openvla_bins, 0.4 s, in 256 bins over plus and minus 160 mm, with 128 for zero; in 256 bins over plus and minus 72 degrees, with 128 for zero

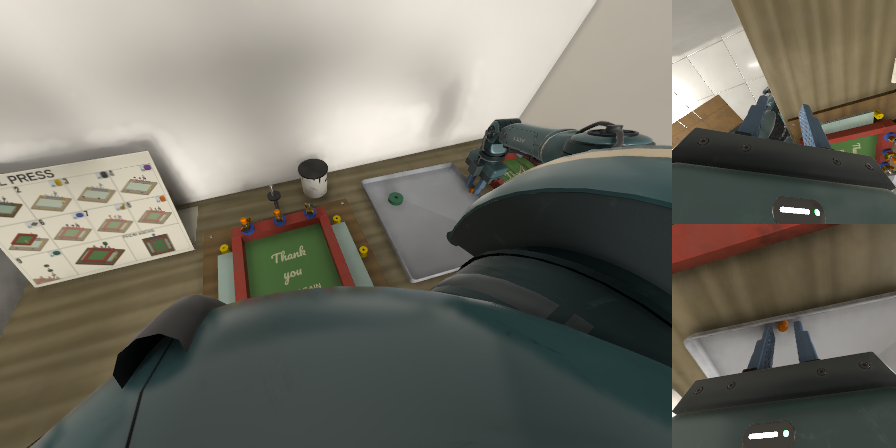R 467 -126 763, 10 57 81, 29 77 -58, 28. L -449 203 258, 0 61 79, 24 -77 59, 45. Base. Head -31 53. Camera 1365, 0 -60 -80

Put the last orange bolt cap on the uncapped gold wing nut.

128 131 133 128 128 128 65 128 128 128 128 128 128 105 128 128 128 128 128
